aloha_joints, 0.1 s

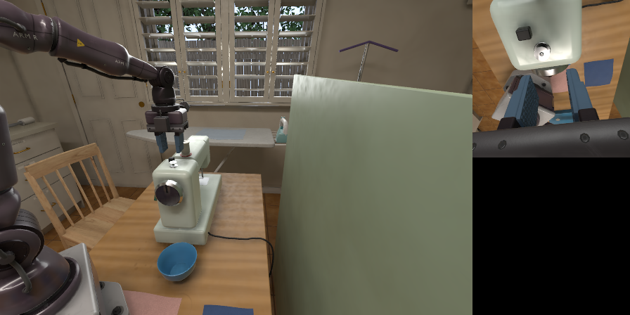R joints -10 4 8 104 -1 71 -29, 327 101 361, 0 0 -100, 72 -69 0, 36. Camera 130 -410 561, 59 69 -41, 76 -65 0
[-0.169, 0.071, 0.138, 1.822, -0.012, 1.246, -0.501, 0.38]

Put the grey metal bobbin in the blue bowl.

[-0.174, 0.084, 0.148, 1.835, -0.014, 1.221, -0.554, 0.38]
